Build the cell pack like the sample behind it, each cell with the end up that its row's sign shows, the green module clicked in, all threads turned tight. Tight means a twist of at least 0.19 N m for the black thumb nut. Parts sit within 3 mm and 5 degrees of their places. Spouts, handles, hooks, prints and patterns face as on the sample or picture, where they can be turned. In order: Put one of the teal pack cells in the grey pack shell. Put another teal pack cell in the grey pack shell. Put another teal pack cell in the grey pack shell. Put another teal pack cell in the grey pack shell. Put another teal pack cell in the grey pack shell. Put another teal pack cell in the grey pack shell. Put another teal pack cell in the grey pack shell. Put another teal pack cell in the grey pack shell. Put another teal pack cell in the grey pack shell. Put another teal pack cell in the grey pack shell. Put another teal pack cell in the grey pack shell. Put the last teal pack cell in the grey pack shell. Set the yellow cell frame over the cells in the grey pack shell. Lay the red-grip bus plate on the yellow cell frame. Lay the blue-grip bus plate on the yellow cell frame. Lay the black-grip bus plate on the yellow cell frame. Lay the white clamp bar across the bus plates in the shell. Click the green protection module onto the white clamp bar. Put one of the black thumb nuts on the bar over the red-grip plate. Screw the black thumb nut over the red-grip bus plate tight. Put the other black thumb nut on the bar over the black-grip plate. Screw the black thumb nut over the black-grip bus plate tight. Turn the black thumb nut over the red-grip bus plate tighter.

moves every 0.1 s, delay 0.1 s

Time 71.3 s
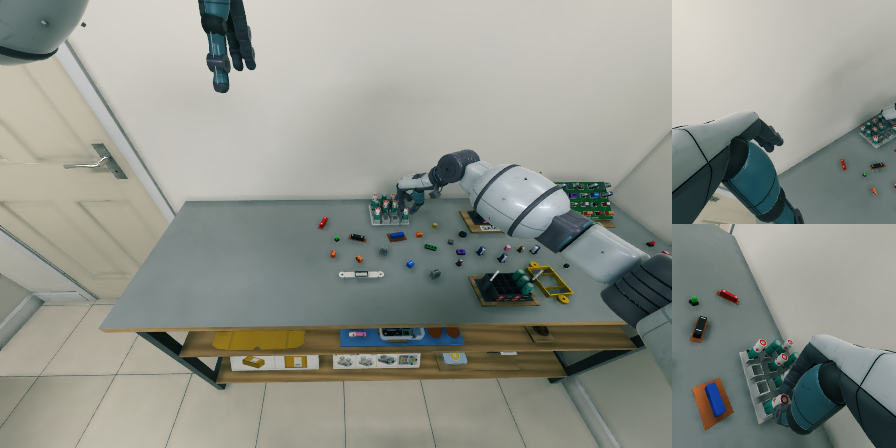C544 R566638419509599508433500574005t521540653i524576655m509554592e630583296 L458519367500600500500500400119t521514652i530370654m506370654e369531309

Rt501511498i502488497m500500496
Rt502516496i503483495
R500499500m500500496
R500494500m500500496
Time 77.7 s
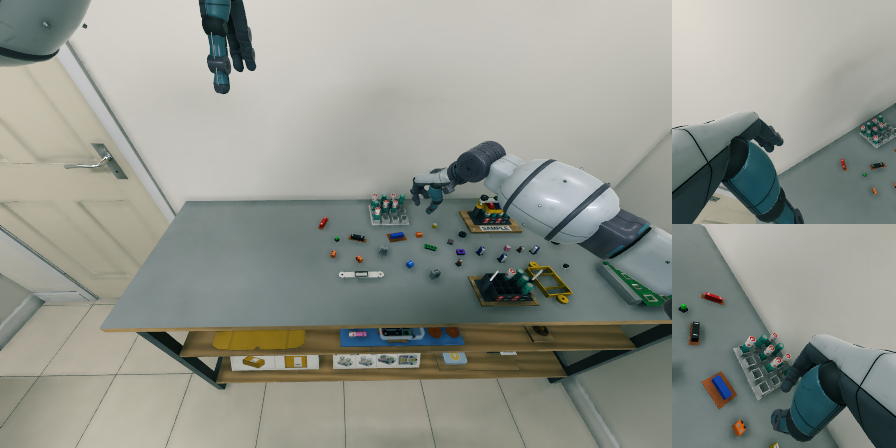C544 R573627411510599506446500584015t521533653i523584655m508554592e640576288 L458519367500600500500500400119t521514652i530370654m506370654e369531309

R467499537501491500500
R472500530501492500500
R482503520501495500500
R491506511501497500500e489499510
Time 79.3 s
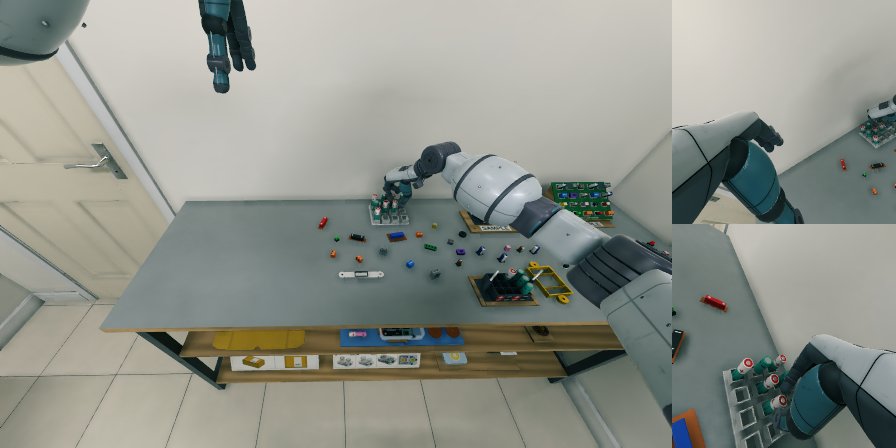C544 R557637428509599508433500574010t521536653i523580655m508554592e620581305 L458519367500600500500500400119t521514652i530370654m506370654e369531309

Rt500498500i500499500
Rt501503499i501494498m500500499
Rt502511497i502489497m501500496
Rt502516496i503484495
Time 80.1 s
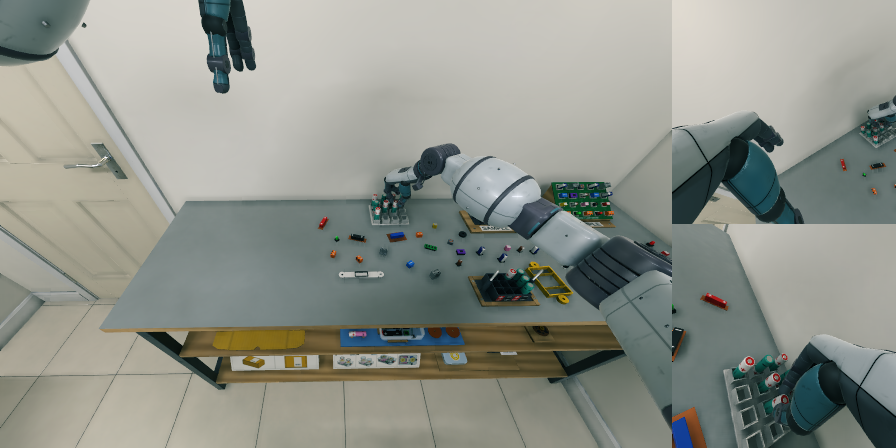C544 R557638428509599508433500574003t522541653i525573654m509554587e620582305 L458519367500600500500500400119t521514652i530370654m506370654e369531309

R504472494500501500500m500500496
R511474486500504500500
R519481476500506500500m500500496e529490480
R528489465500508500500e537491470
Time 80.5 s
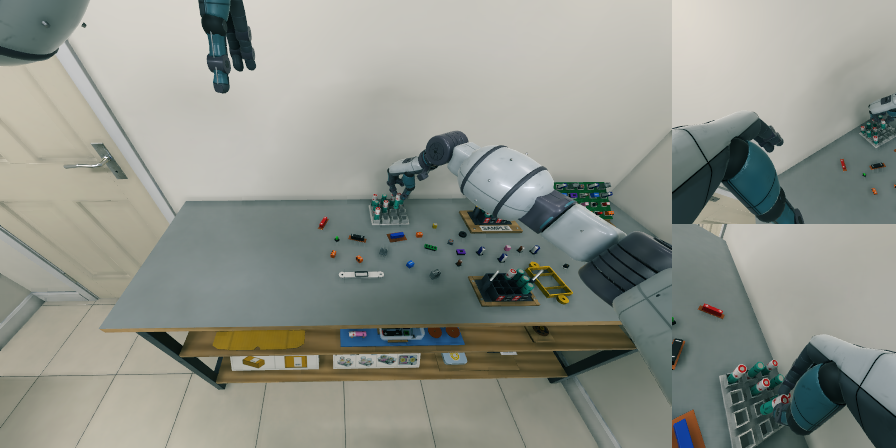C544 R559627426510599509434500576003t521541653i525573654m509554583e624578303 L458519367500600500500500400119t521514652i530370654m506370654e369531309

R533493459500509500500
R535495456499510501500m500502498
R535496456499510501500
R535496456499510500500
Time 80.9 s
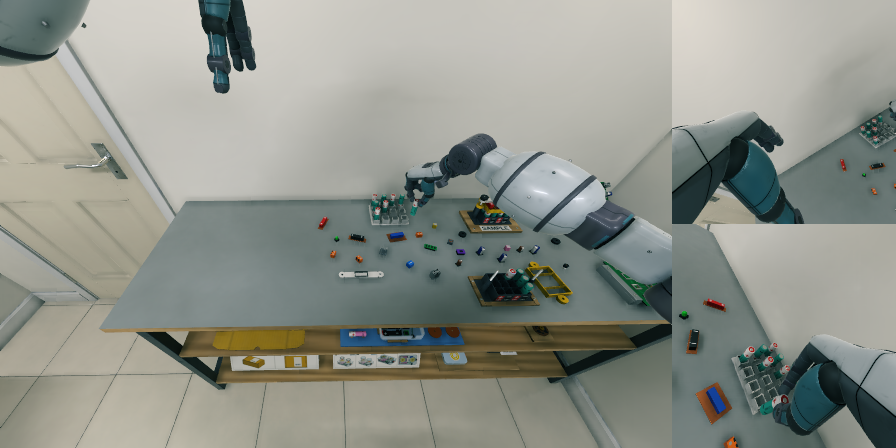C544 R571624410511599508445500583003t521541653i525573654m509555580e640575289 L458519367500600500500500400119t521514652i530370654m506370654e369531309

R534496456499510500500
R534496455499511500500e532481456
R535496456499511500500e530477455
R536496456499510500500
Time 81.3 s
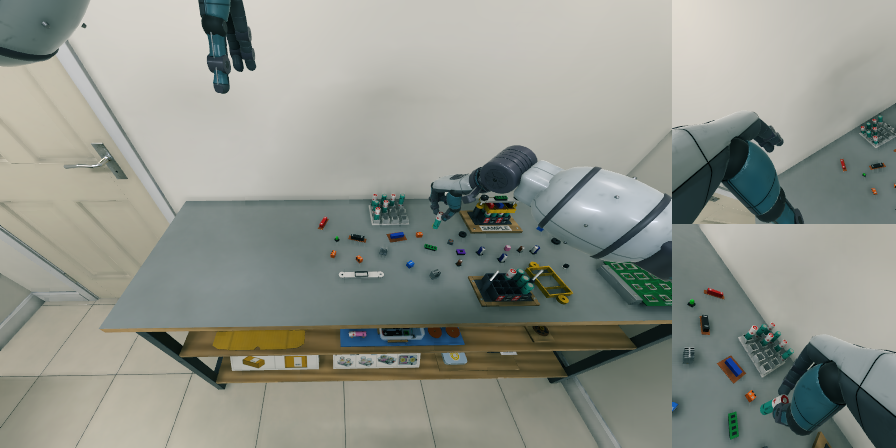C544 R585622391512599506458499591004t521541653i525573654m509556578e654569270 L458519367500600500500500400119t521514652i530370654m506370654e369531309

R536495456499510501500
R535497455499510501500
R534496456499511500500
R535496456499511500500
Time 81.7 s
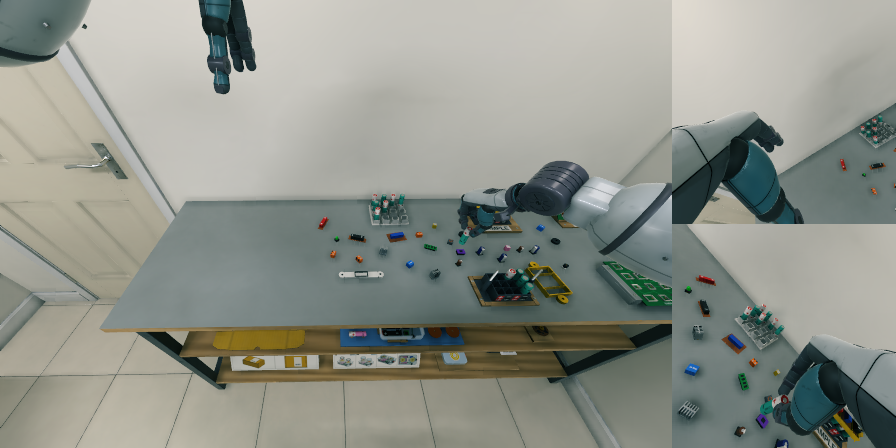C544 R600620373512599504472499596004t521541653i525573654m509556578e665558250 L458519367500600500500500400119t521514652i530370654m506370654e369531309

R535495456499510500500
R535495456499510500500
R534496457500510500500
R531498460500509500500
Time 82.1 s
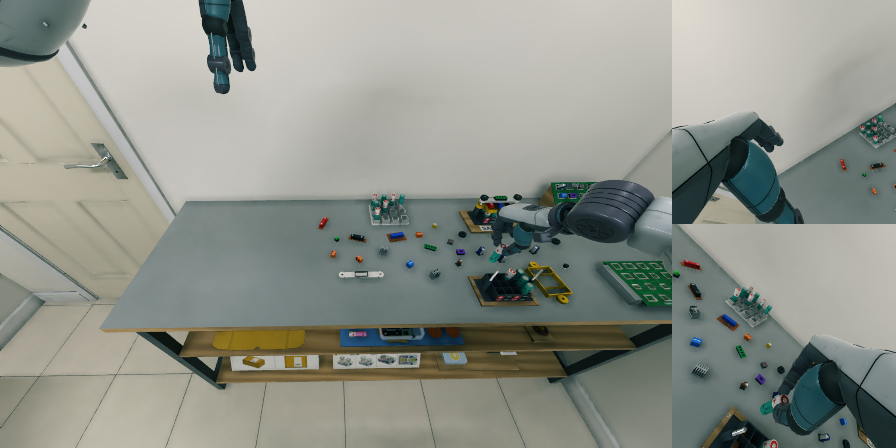C544 R615618354512599502487500599004t521541653i525573654m509556578e670542231 L458519367500600500500500400119t521514652i530370654m506370654e369531309

R526499466499508500500
R518503478499506500500
R510506488t503515495
R504507496
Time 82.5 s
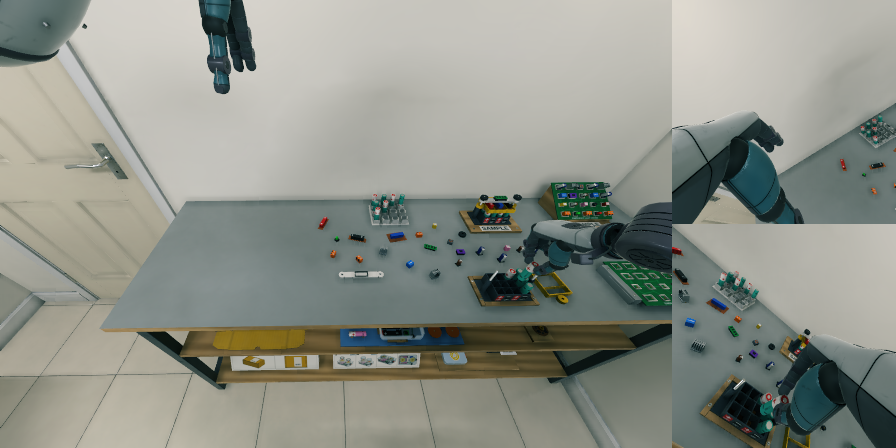C544 R625618340513599501498499600004t521541653i525573654m509556578e671527217 L458519367500600500500500400119t521514652i530370654m506370654e369531309

hold
R500500500
hold
hold
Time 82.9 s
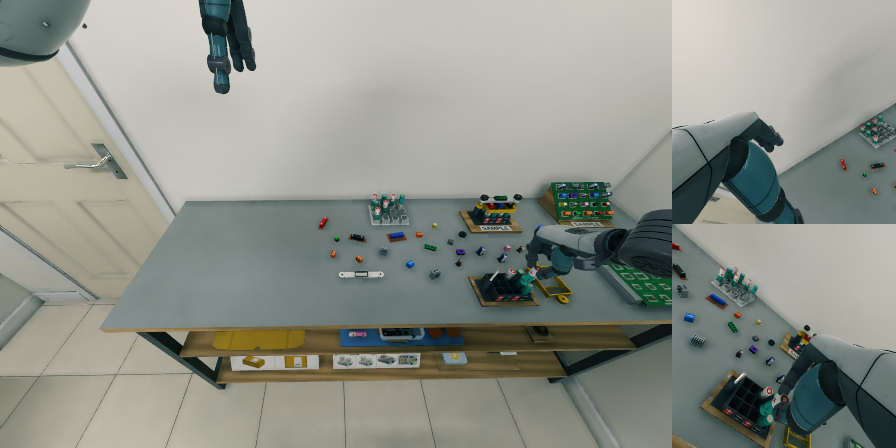C544 R626620339512599500499500600003t522541652i525574654m509556578e671526216 L458519367500600500500500400119t521514652i530370654m506370654e369531309

hold
R500506500
R500513500
R500521499
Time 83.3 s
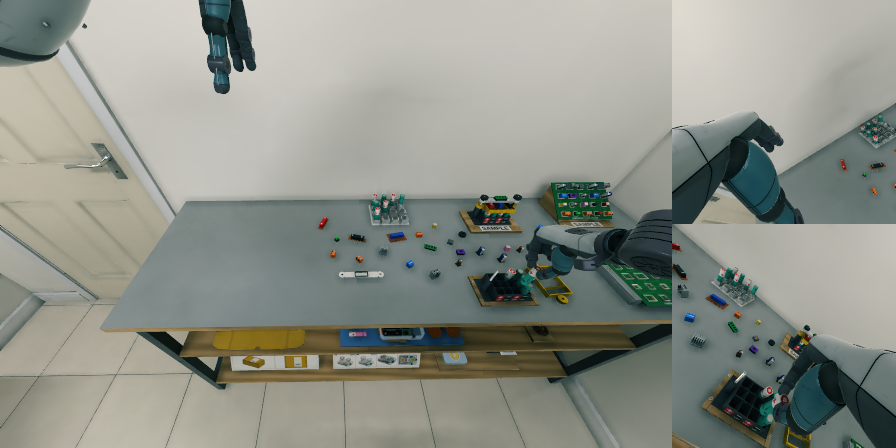C544 R626620339513599500499500600003t522541652i525574654m509556578e671526217 L458519367500600500500500400119t521514652i530370654m506370654e369531309

R500526500
R500530500
R499530500t502510497i501489496
R500524499t500504499i500496499
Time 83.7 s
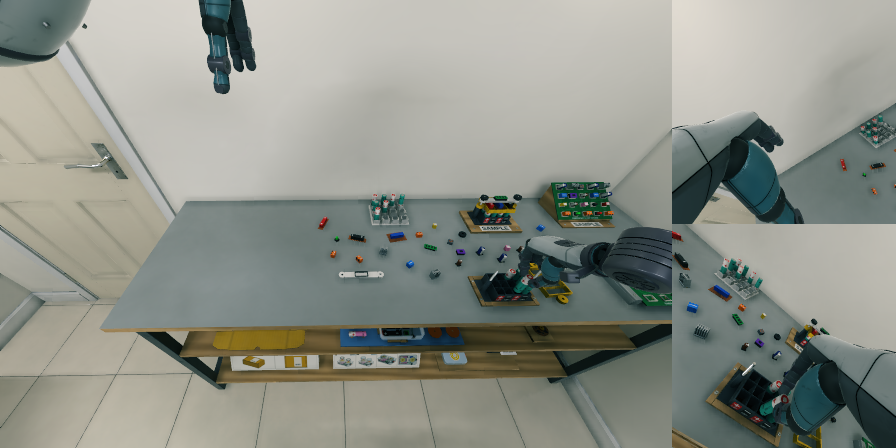C544 R626631339512599500499500600003t522541652i525574654m509556578e671530220 L458519367500600500500500400119t521514652i530370654m506370654e369531309

R500517499t500499500i500501500
R500508500
Ri500501500
Rt500499500
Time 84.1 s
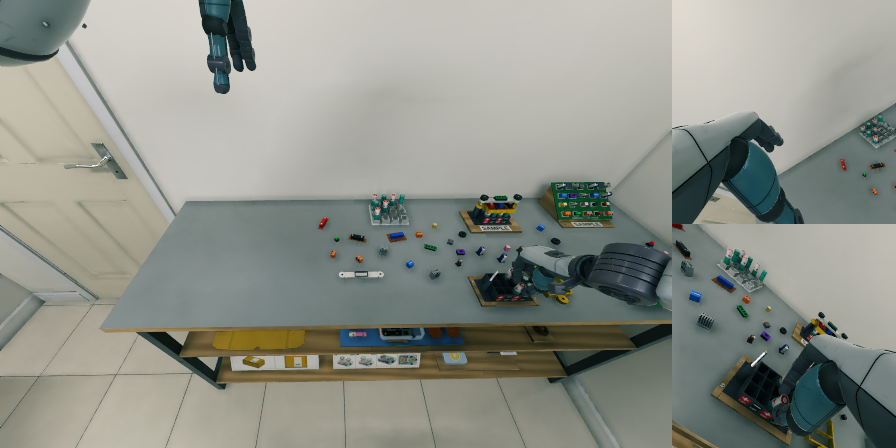C544 R626638338513599500499500600006t522539653i524575655m509556578e671533222 L458519367500600500500500400119t521514652i530370654m506370654e369531309

Rt500497500i500503500
Rt500496500i500503500
Ri500503500m500500501
Ri499503500m500499506
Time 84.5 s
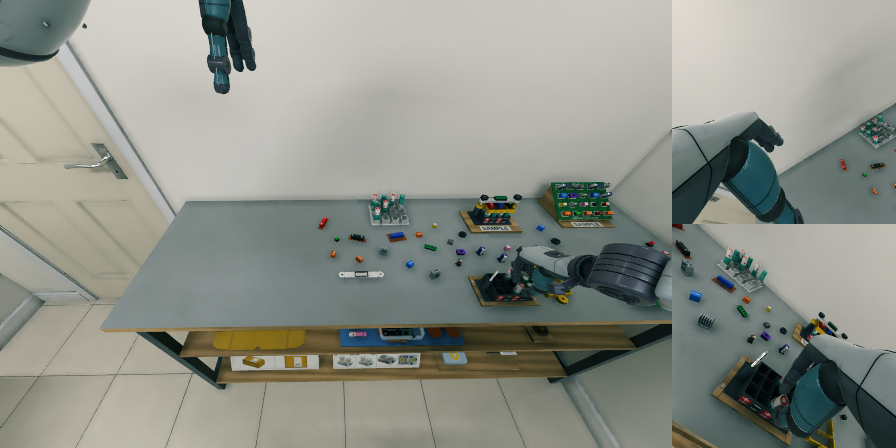C544 R626638338513599500499500600010t521537653i524578655m509556578e671533222 L458519367500600500500500400119t521514652i530370654m506370654e369531309

Rm500500507
Ri499502500m500500507
Rm500500504
Rt500499501m500500503
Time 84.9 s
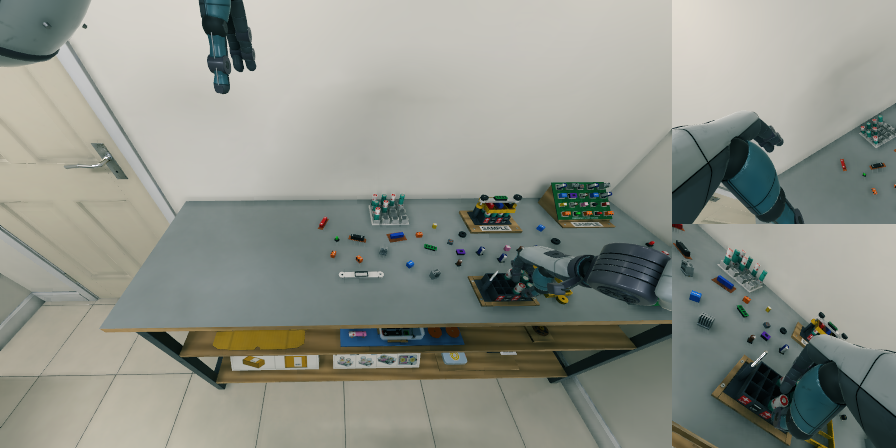C544 R626638338513599500499500600012t521536653i524581655m509556585e671533222 L458519367500600500500500400119t521514652i530370654m506370654e369531309

Rm500500503
R500497500
R500492500m500500503
R499483501
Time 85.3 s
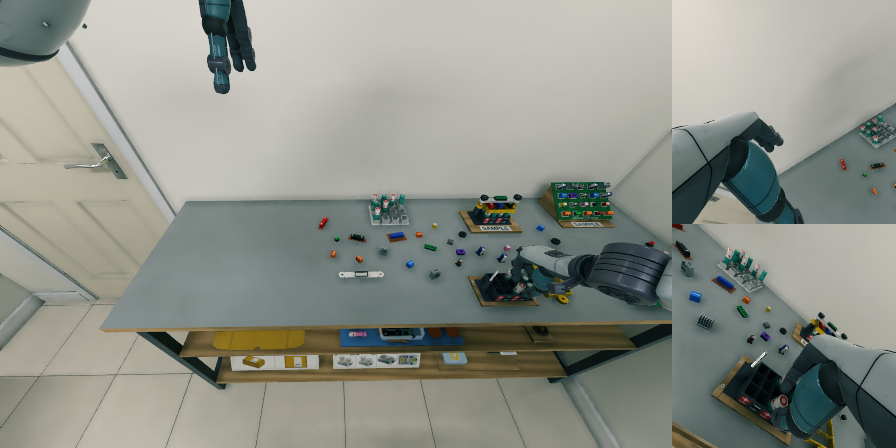C544 R626638338513599500499500600014t521534654i523581655m509556589e671533222 L458519367500600500500500400119t521514652i530370654m506370654e369531309

R498473503m500500502
R494468507500499500500m500499502
R487470511500497500500
R480476517500495500500t500498500i499503500
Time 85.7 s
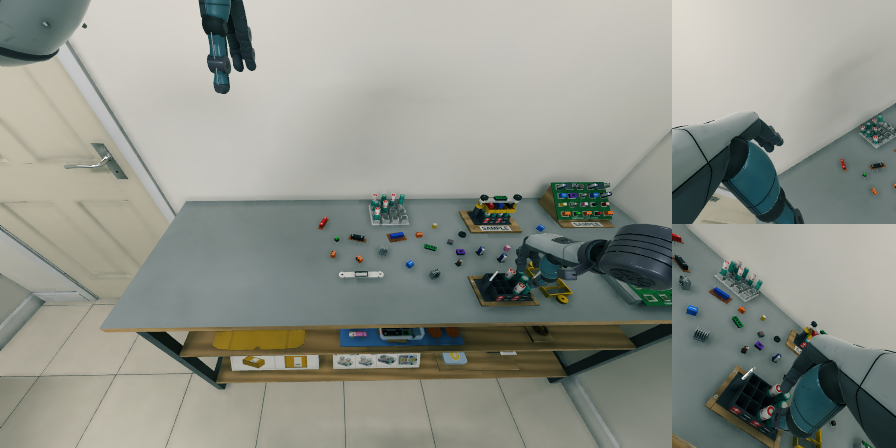C544 R625627340513599501498500600013t521534654i523581655m509555592e671530220 L458519367500600500500500400119t521514652i530370654m506370654e369531309

R475483523500494500500m500500501
R470490529500492500500
R464496534500491500500
R459499537500490500500e492541543
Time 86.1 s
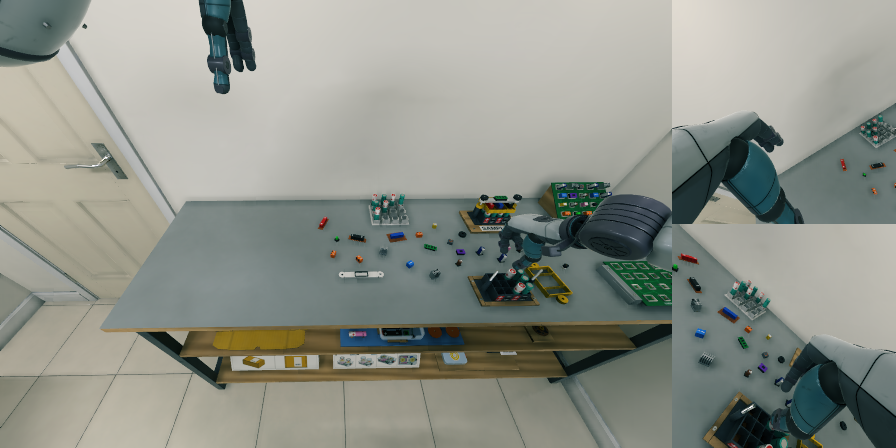C544 R613620350513599502488500599016t521533654i523584655m509555593e671538227 L458519367500600500500500400119t521514652i530370654m506370654e369531309

R457501538500490500500
R457501539501490500500
R458502538500490500500
R458503538500490500500
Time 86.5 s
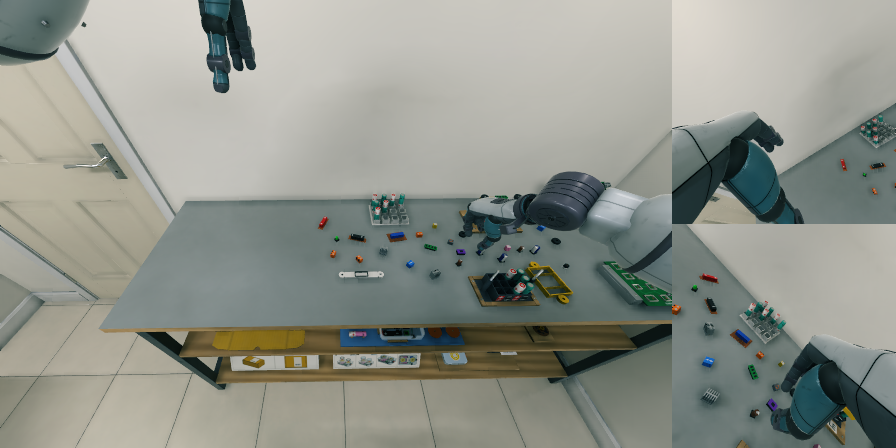C544 R596620366512599503474500596016t521533654i523584655m509555593e667555245 L458519367500600500500500400119t521514652i530370654m506370654e369531309

R458502538501490500500
R458503538501490500500
R458502538501490500500e473521545
R457502538501490500500e471517545
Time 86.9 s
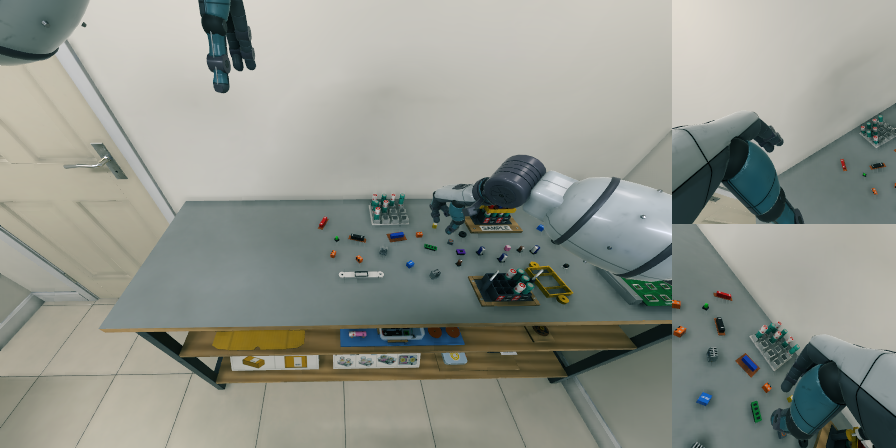C544 R578621382511599505460500592017t521533654i523584655m509555593e657568265 L458519367500600500500500400119t521514652i530370654m506370654e369531309

R457502538500491500500
R458502538500490500500
R458502537501490500500
R458502537501490501500
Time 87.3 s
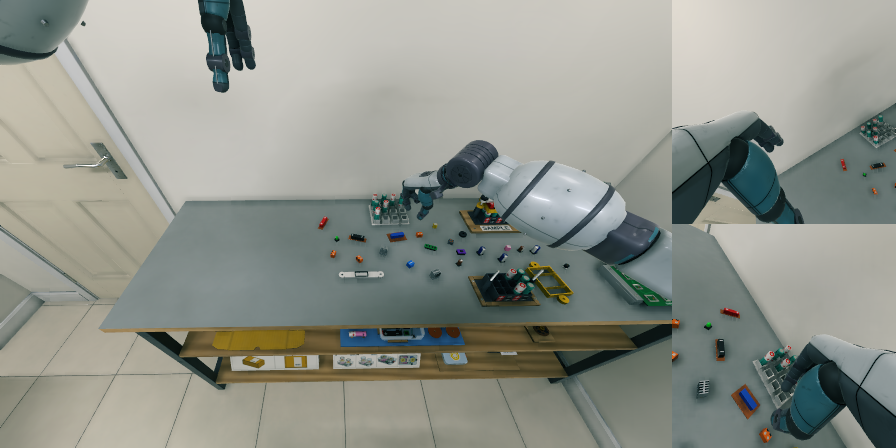C544 R561622398511599506447501585017t521533654i523584655m509555593e644575284 L458519367500600500500500400119t521514652i530370654m506370654e369531309

R458502537501490500500
R461503535501491500500
R466506530501492500500e467502529
R475508523501494500500
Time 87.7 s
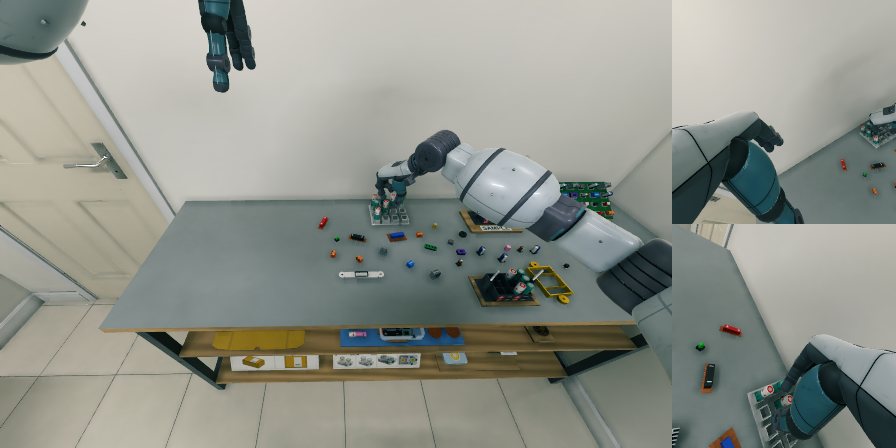C544 R544623414509599507436500577017t521533654i523584655m509555593e628578300 L458519367500600500500500400119t521514652i530370654m506370654e369531309

R487510513501497500500
R495510505
hold
hold
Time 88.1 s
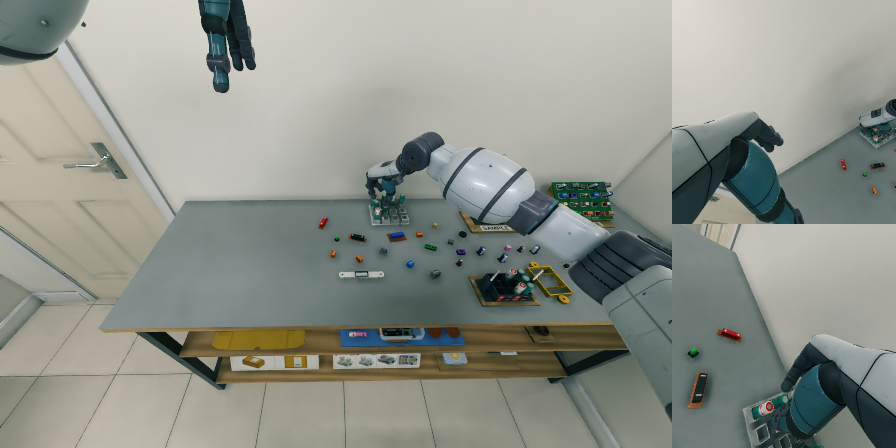C544 R539627419509599508433500574017t521533654i523584655m509555593e620579306 L458519367500600500500500400119t521514652i530370654m506370654e369531309

hold
hold
R500506499
R500512499
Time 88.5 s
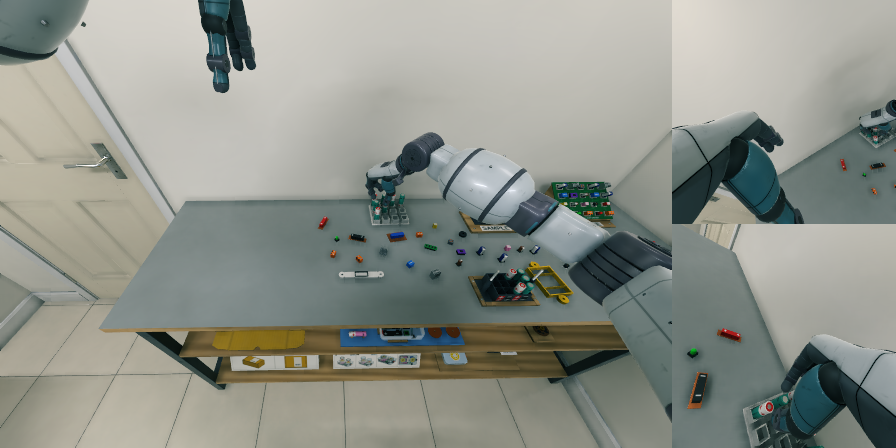C544 R539627419509599508433500574017t521533654i523584655m509555593e620580306 L458519367500600500500500400119t521514652i530370654m506370654e369531309

R500518499
R500520500500499501500t500504500i500498500
R500520500t500507500i500495500
R500515500500500500500i501491500
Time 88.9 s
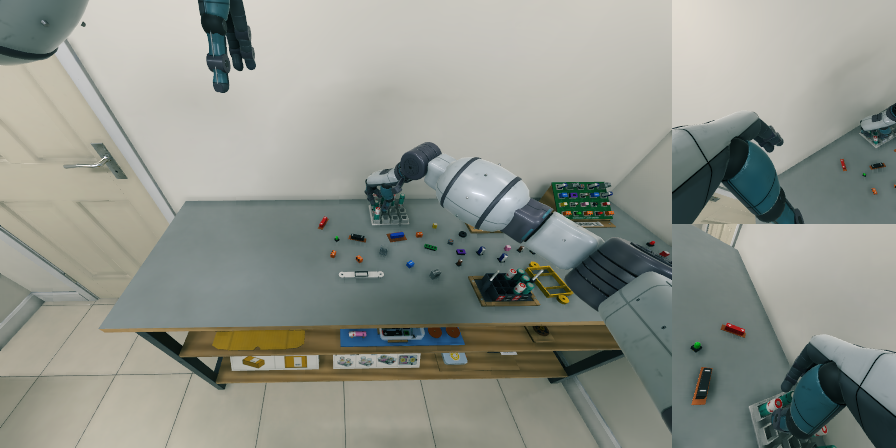C544 R539635418508599508432500574015t521534654i523583655m509555593e619583305 L458519367500600500500500400119t521514652i530370654m506370654e369531309

R500507500t500506500i501495500
Rt500505500i501494500
Rt500502499i500498499
Rt501506498i501493498m500500498
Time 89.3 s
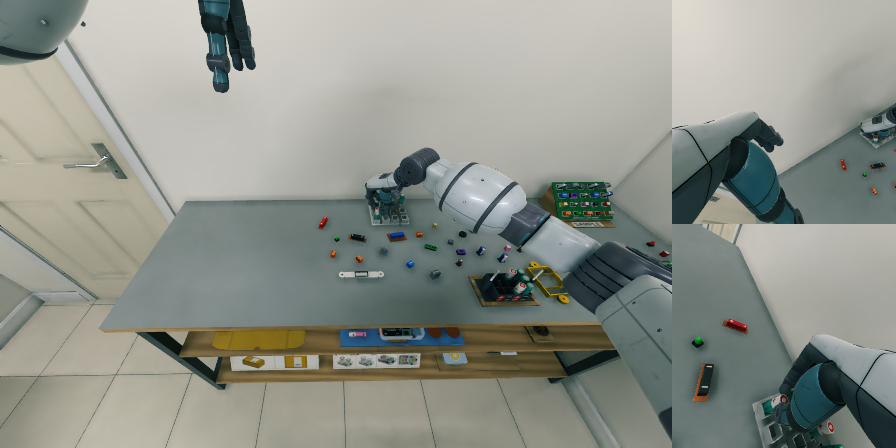C544 R539637418509599508432500574005t521541654i524577655m509555593e619584304 L458519367500600500500500400119t521514652i530370654m506370654e369531309

R500501500t501510496i502489496m500499496
Rt501512497i502489497
R500499500t501511497m500500496
R500494500i501489497m500500496
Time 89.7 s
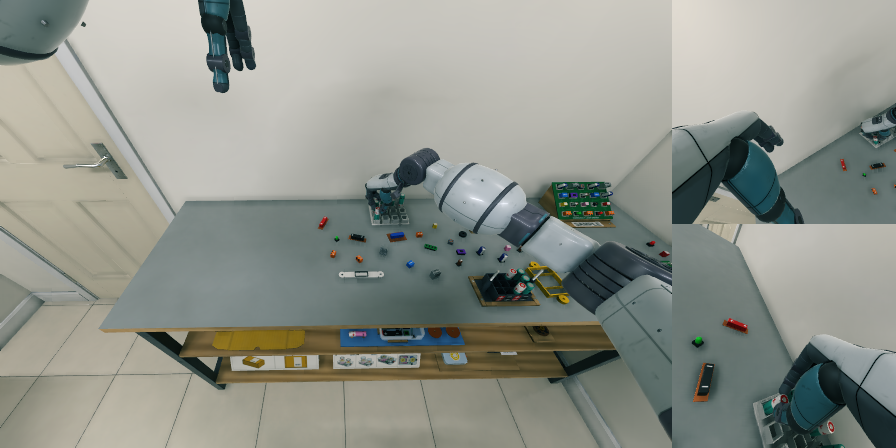C544 R539638418509599508432500574002t521542653i524575654m509554589e619584304 L458519367500600500500500400119t521514652i530370654m506370654e369531309

R500487500t501511497m500500496
R502477499i501488496m500500496
R506470496500501500500t502512496i502488496m500500496
R515473488500504500500m500500496e519486491
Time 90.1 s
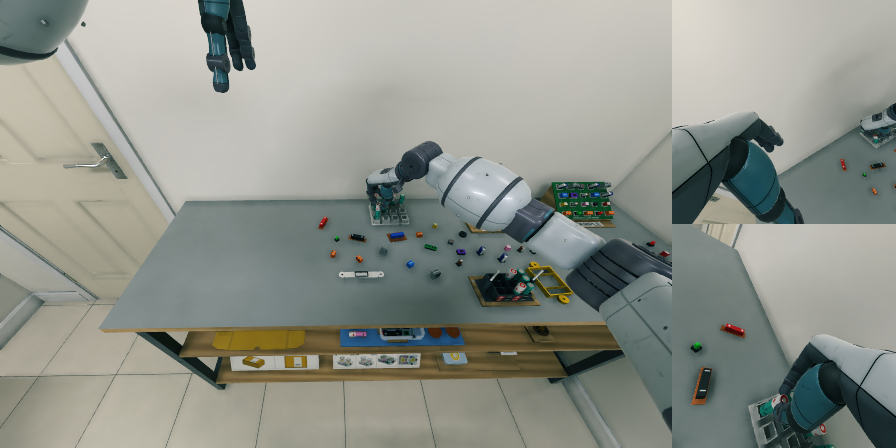C544 R539631418509599508433500574002t521542653i524575654m509554584e620583304 L458519367500600500500500400119t521514652i530370654m506370654e369531309

R524481479500506500500t502513496i502488496m500500496
R535490471500508500500t502514496i502487496
R541494466500509500500i502486495m500501497
R544496464500510500500
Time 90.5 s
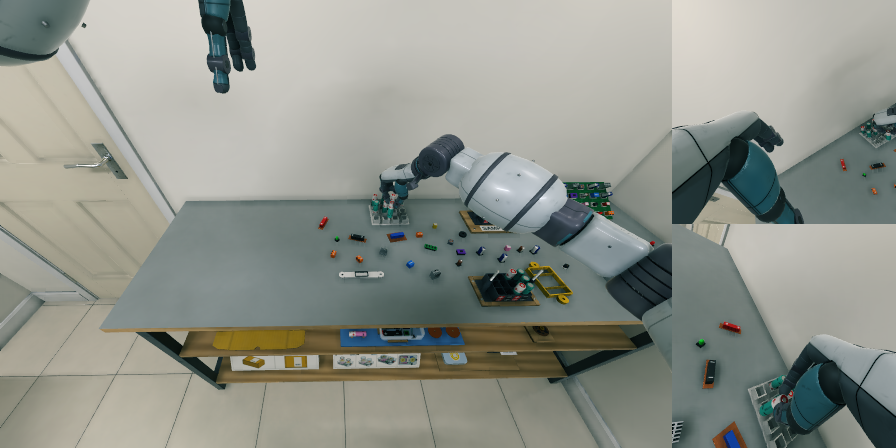C544 R550624409510599508440499580002t521542653i524575654m509555580e630578298 L458519367500600500500500400119t521514652i530370654m506370654e369531309

R544495464499511501500m500501499
R543496464499511500500t502515496e536485460
R543495464499510500500
R543496463499510500500
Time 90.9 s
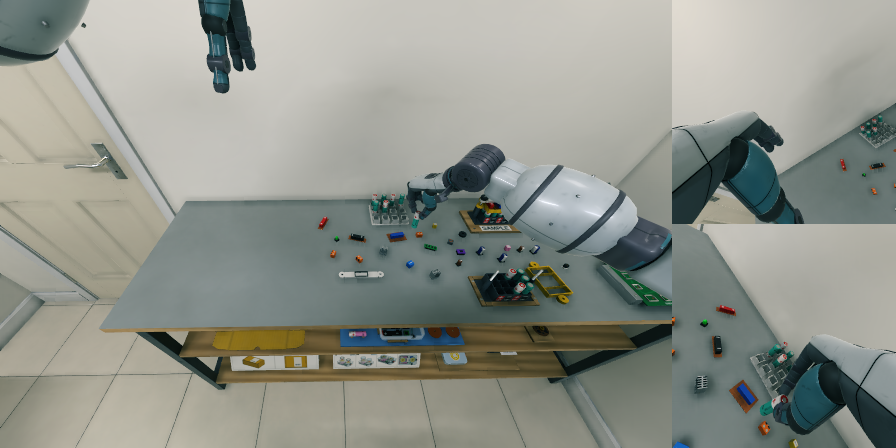C544 R568622393510599507453499588003t521542653i524574654m509556579e646575281 L458519367500600500500500400119t521514652i530370654m506370654e369531309

R544496463499510500500
R544497463499510500500
R544496464499511500500
R543496464499511500500
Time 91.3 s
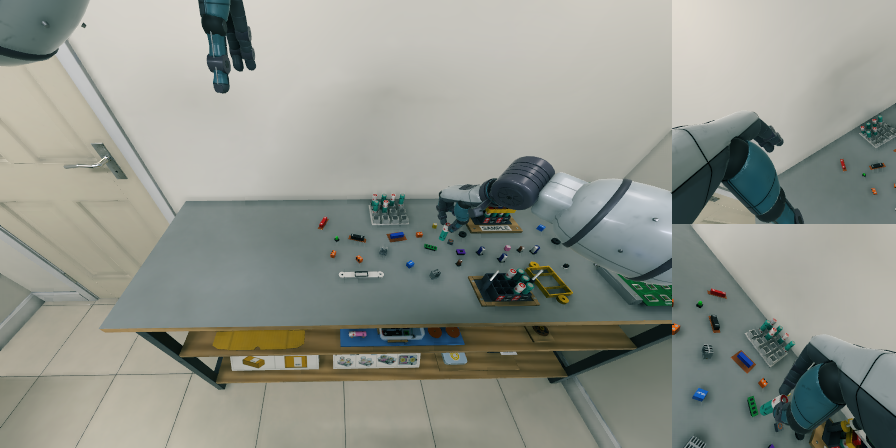C544 R586621378511599505466499594003t521542653i524575654m509556579e658566262 L458519367500600500500500400119t521514652i530370654m506370654e369531309

R543496464499510500500
R543495464500510500500
R544495464500510500500
R544496463499511500500
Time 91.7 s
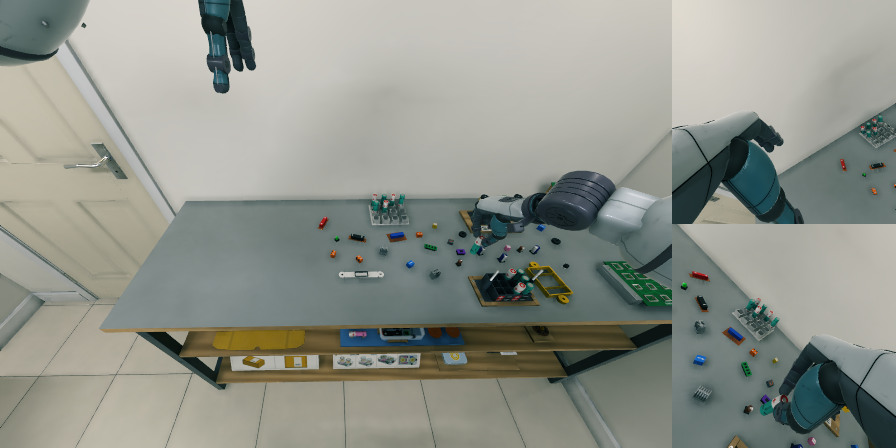C544 R604619362512599504481498598003t521542653i524575654m509556579e667553243 L458519367500600500500500400119t521514652i530370654m506370654e369531309

R543496464499510500500
R539497467499509500500
R534499472499508500500
R522504481499506500500
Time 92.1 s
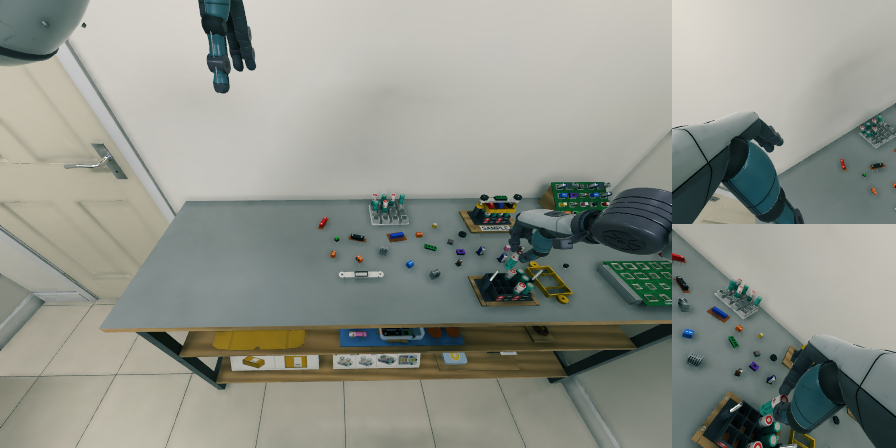C544 R622617348512599501495499600003t521542653i524575654m509556579e671536225 L458519367500600500500500400119t521514652i530370654m506370654e369531309

R512506490500503500500
R505506497
hold
hold
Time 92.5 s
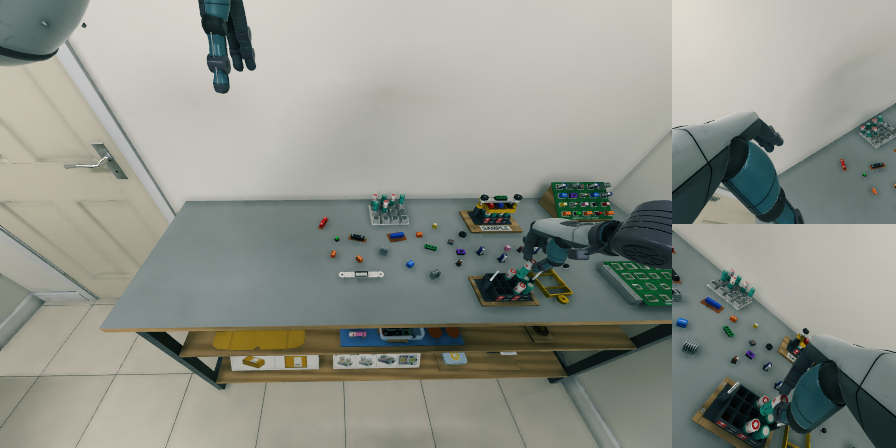C544 R626619344512599501499499600003t521542653i524575654m509556579e671529219 L458519367500600500500500400119t521514652i530370654m506370654e369531309

hold
R499504499
R499509499
R499517500
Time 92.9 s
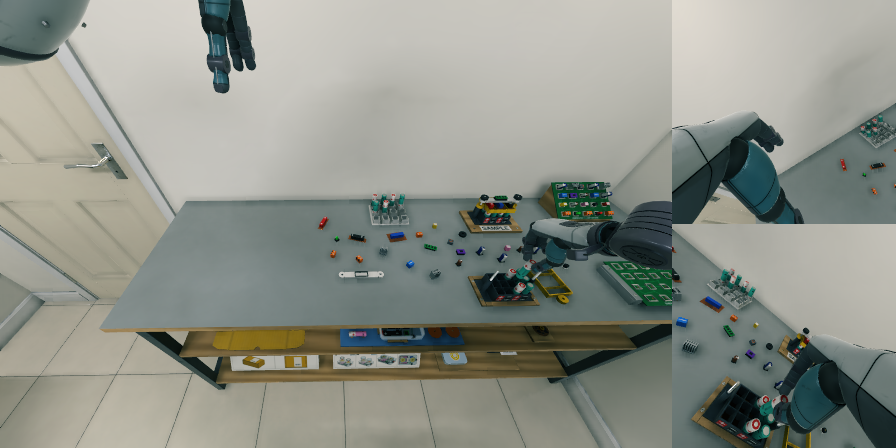C544 R626620344512599501499499600003t521542653i524575654m509556579e671530220 L458519367500600500500500400119t521514652i530370654m506370654e369531309

R500521501
R500525500
R500524499t502511497i502489497
R499519499t501504499i501496499
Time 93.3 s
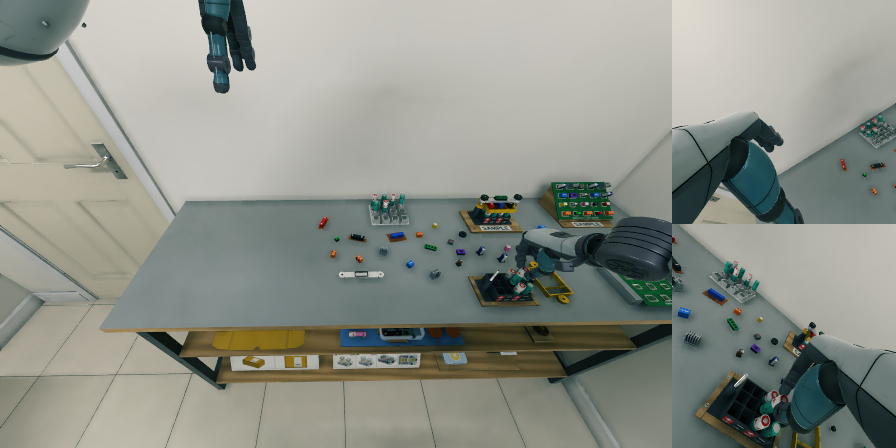C544 R626629344512599501499499600003t521542653i524575654m509556579e671533222 L458519367500600500500500400119t521514652i530370654m506370654e369531309

R499512500t500499500i500501500
R500506500
Rt500499500i500501500
Rt500499500
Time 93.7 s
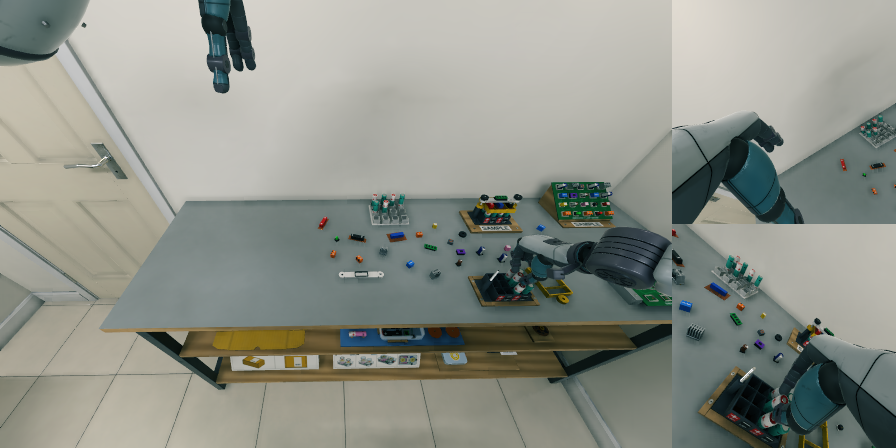C544 R626634344512599501499499600006t521540653i524577654m509556579e671535223 L458519367500600500500500400119t521514652i530370654m506370654e369531309

Rt500497500i499503500
Rt500495500i499504500m500500501
Rm500499507
Rm500499508
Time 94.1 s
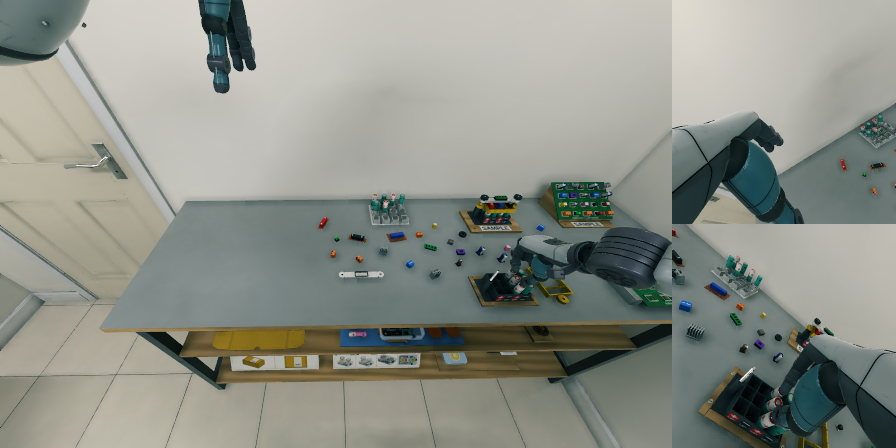C544 R626634344512599501499499600010t521537653i523580655m509556579e671535223 L458519367500600500500500400119t521514652i530370654m506370654e369531309

Rm500499505
Rm500498505
Rm500498505
hold
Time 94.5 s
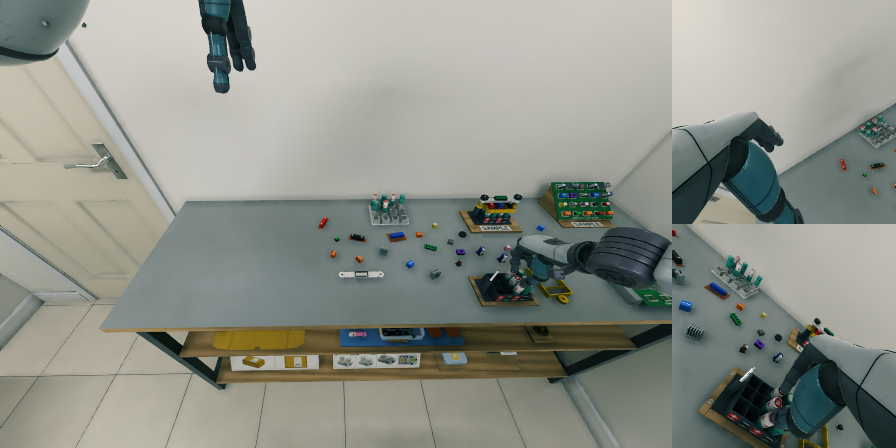C544 R626634344512599501499499600011t521535653i523581655m509553587e671535223 L458519367500600500500500400119t521514652i530370654m506370654e369531309

R500497500m500500503
R499492502m499501502
R495488509500498500500t500497500i499503500
R489488519500496500500m500501501
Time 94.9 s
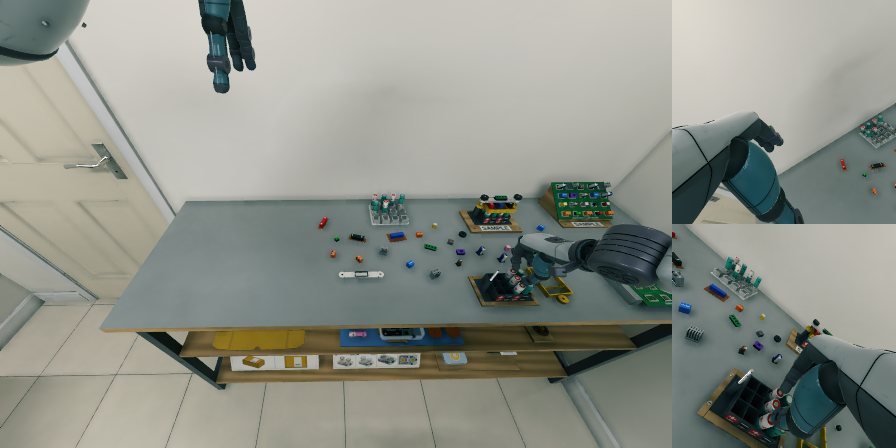C544 R626632344512599501499499600011t521535653i523581655m509553591e671535223 L458519367500600500500500400119t521514652i530370654m506370654e369531309

R481491531500493501500m500501501
R474495541500491501500i500501500m500501501
R471497546500490501500e492538539
R469498548500490500500e489535544
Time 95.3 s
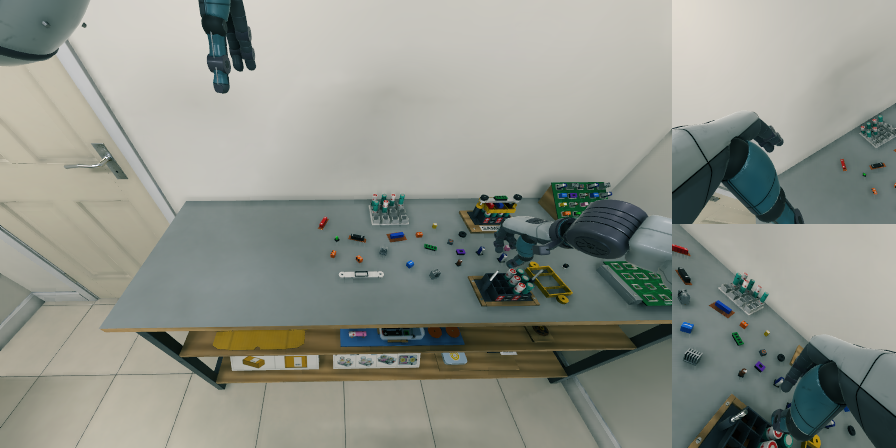C544 R617628358511599502488499599016t521532653i523584655m509554593e670544231 L458519367500600500500500400119t521514652i530370654m506370654e369531309

R469497548500490500500e486534545
R469498547500489501500
R470498547500489501500
R469498548500490501500
